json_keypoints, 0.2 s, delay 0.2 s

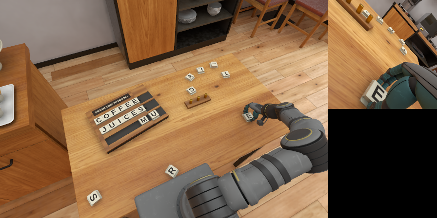R 307 -461 17, 0 0 -100, 99 -12 0, 34, tips 13 14 105, 20 60 106, 5 60 106. Base. Camera 62 129 794, 50 -23 -84, -42 -91 0
{"arm": {"points": [307.4, -461.4, 136.5, 280.8, -457.9, 16.5, 334.1, -464.4, 16.5], "thumb": [12.6, 13.8, 104.7], "index": [20.0, 60.1, 106.0], "middle": [5.2, 60.1, 105.7]}, "base": [0.0, 0.0, 0.000]}

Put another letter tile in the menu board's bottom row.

{"arm": {"points": [324.6, -430.1, 172.4, 306.6, -428.0, 52.4, 342.5, -431.6, 52.4], "thumb": [14.6, 32.0, 100.7], "index": [18.9, 50.8, 103.7], "middle": [5.2, 52.3, 102.6]}, "base": [0.2, 0.2, 0.000]}
